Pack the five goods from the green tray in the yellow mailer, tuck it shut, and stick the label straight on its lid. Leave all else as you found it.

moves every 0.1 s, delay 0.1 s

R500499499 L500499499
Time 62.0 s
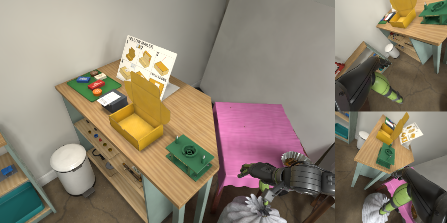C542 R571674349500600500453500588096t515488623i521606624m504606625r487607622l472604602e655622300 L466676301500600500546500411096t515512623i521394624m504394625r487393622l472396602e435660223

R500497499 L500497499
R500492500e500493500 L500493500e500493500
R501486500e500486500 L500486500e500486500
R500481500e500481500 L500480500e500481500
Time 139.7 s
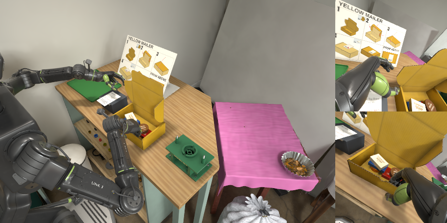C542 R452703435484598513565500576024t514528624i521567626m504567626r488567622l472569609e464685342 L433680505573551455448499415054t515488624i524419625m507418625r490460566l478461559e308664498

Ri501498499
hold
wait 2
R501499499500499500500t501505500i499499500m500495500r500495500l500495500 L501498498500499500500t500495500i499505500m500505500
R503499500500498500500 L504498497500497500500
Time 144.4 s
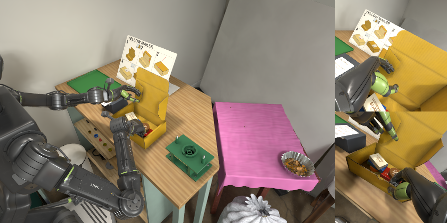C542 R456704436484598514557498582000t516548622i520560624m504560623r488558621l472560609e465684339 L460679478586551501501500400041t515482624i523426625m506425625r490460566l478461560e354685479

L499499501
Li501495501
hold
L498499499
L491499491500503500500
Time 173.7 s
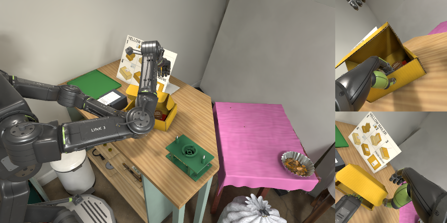C542 R488644470500600500529500596059t515510625i521584625m504584625r488586622l474583611e474626379 L474703462522591536465542416002t515461625i524444625m507445626r490460566l479461560e383658454

Lt502478490i498511496m499511494
R495500498499502500500 Lt502479491r500500497l501500497
R489503494498505501500 Lr500500497l501499497
R485505491497507502500 L495497497500502500500r500500497
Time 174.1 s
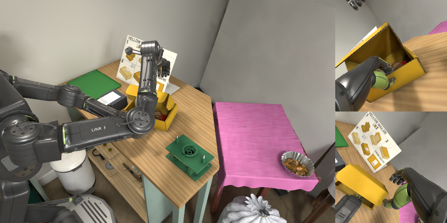C542 R487645470500600499531501595060t515509625i521584625m504585625r488586622l474583611e474626379 L474704462522591536465542416000t515459624i524446625m506446625r490460562l479461556e383658454

R485505490496507503500 L489498491500505500500r500500497l500500498
R484505490495507503500 L484498487500506499500i497510496r500500497l500500498
R484506489495508502500e501499498 L483498485500506499500
R484506489496508502500 L483498485501507500500
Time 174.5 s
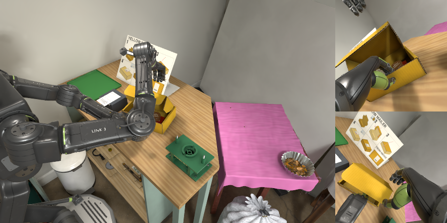C542 R481648465495600493541508591060t515509625i521584625m504585625r488586622l474583611e474628377 L469703458525591534460541418000t515459624i524446625m506446625r491460559l479460553e380660458

R485505489496508502500 L484498486501507500500r499499499l500499499e491502512
R485505490496508502500 L484498487500507500500
R484505490496508503500 L484498487500507500500
R484505490496508503500 L484499486500507500500r500499499l500499499
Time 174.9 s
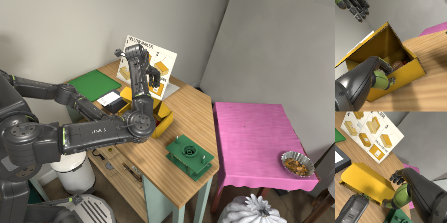C542 R475651460491599488552515584060t515509625i521584625m504585625r488586622l474583611e475628376 L463703452528591531451542424000t515459624i523446625m506446625r490459557l479459552e375662463

R484505490496508502500 L484499486500507500500
R484505490496508502500 L483498486500507500500
R484506490496507503500 L483498486500507500500t503480492r500499499e492500508
R485506490496507503500 L484499487500507500500e493499508
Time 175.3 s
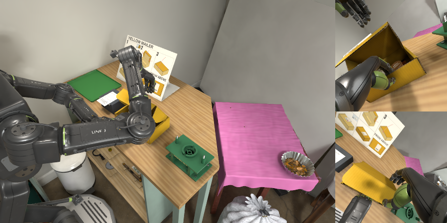C542 R468653456485598484561522576060t515509625i521584625m504585625r488586622l474583611e475630376 L456703445532591528443542429000t515459624i523446625m506446625r490459557l478458551e370664467

R487505491496507502500e500499501 L485498487500507500500
R490503493497505501500e501495500 L487499490500505500500
R494500497e502492498 L493498495
R497499499499501501500 L497498498500501500500
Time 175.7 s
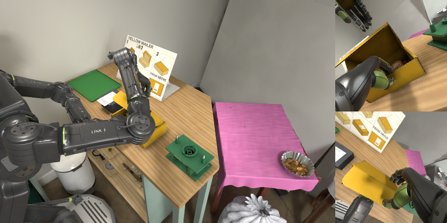C542 R463656452481596481567527569060t515509625i521584625m504585625r488586622l474583611e475630376 L451703440534591525437542434000t515459624i523446625m506446625r490458556l478458551e367664470

R499499499
hold
R498499500
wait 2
Lt502485494i499508497m499508496r500499500
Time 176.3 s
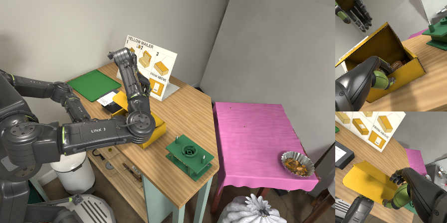C542 R463656452480596480567528568060t515509625i521584625m504585625r488586622l474583611e475628376 L451703440534591525436541435000t515459624i524446625m506446625r490457556l478458551e367664470

Lt501495498i500503499m500503499
Lt500501500i500499500m500499500r500501500
Lt500503500i500497500m500497500r500501500
Lt500504500i500495500m500495500
Lt500514500i499486500m500486500r500500503l500500503
Li500488500r500501504l500501503
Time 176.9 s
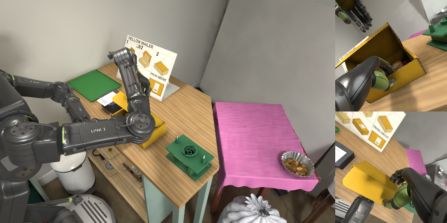C542 R463656452480596480567528569060t515509625i521584625m504585625r488586622l474583611e475628376 L451703440534591525436542435008t515464624i524441625m506441625r490458556l478458551e367664470

Lr500501507l501502506
Lt500503500
Lr500500504l500500503
Ll500500502
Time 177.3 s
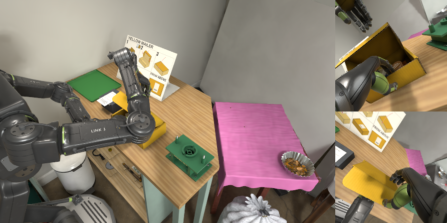C542 R463656452480596480567528569060t515509625i521584625m504585625r488586622l474583611e475628376 L451703440534591525436542435030t515476624i524431625m506431625r490459564l479461557e367664470

Lr500500502
R498500500 L499496500
R497507500 L498485500l500500501
R497515500 L495475499501500499500
R497518499501500499500 L480476496502501496500
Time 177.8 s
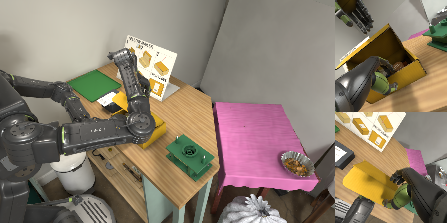C542 R463657452480596480567528569060t515509625i521584625m504585625r488586622l474583611e475629376 L451700440534591525436542435030t515476624i524431625m506430625r490459566l479461559e367663471

R496518499 L464482494503502493500e485500514
R497514500 L455486501504502491500e477499520
R498511501 L452486511504503489500e468497526
R498509501 L453486523504503489500e459492532
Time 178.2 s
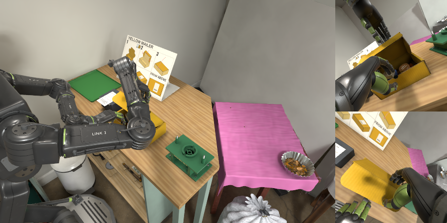C542 R462665452481596481567527569060t515509625i521584625m504585625r488586622l474583611e475633374 L438692439543586528439550438030t515476624i524431625m506430625r490459566l478461560e361663476

R498508499 L456487532505503490500e452487534
R497508497502500497500 L456486536505503490500e446481533
R494508495505500495500 L457486536504502490500e441477530
R492507492507499493500 L460486537504502490500e437474524
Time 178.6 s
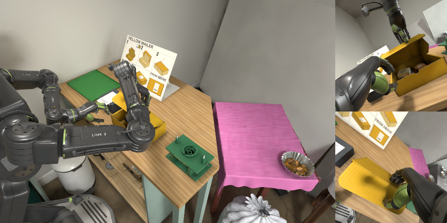C542 R462670452483597482568525569060t515509625i521585625m504585625r488586622l474583611e475636372 L419686452557576531445563445030t515476624i524431625m506430625r490459566l478461560e340657490

R491508491508500492500 L464487538505503490500e436470518
R490510491509500492500 L471488541504503490500e438467512
R491511491509500492500 L478490543504502491500e444468505
R491511491509500492500 L483491543504502492500e454470500
